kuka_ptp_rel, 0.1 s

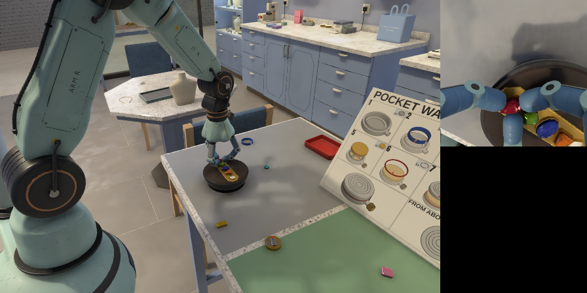R joints 1 19 116 0 38 97, 415 -10 44, -1 0 -100, -15 -99 0, 15, tips 0 -16 132, 13 7 132, -13 7 132. Torso joints 280. Camera -71 -554 534, 58 64 -51, 72 -69 -5

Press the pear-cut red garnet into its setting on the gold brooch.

PTP_REL {A1 0.00, A2 -0.23, A3 -0.06, A4 0.00, A5 0.28, A6 0.00}
GRIP(16.0)
SET_middle({middle_x -0.6, middle_y 1.0, middle_z 0.1})
